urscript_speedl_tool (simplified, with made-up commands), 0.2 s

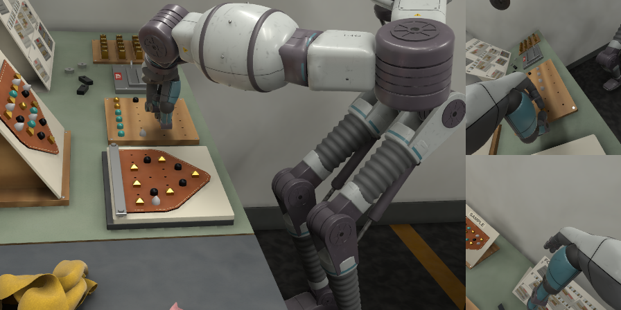R -387 157 1515, 0 100 0, -91 0 -41, 119, tips 21 -14 152, 30 130 154, 6 130 155. L -106 542 1290, 1 100 -5, 31 -5 -95, 0, tips 24 -43 133, 27 -71 135, 9 -54 84. Camera 1357, 3 42 91, 100 -8 0

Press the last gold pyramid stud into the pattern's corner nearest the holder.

right: speedl(in_tool([0.000, 0.000, 0.000, 0.00, 0.00, 0.00]), a=5)
right: rq_move(0)
right: set_thumb([0.000, 0.000, 0.000])
right: set_index([0.000, 0.000, 0.000])
right: set_middle([0.000, 0.000, 0.000])
left: speedl(in_tool([-0.109, 0.137, -0.067, 0.00, 0.00, 0.00]), a=5)
left: rq_move(254)
left: set_thumb([0.000, 0.000, 0.000])
left: set_index([0.000, 0.000, 0.000])
left: set_middle([0.000, 0.000, -0.016])
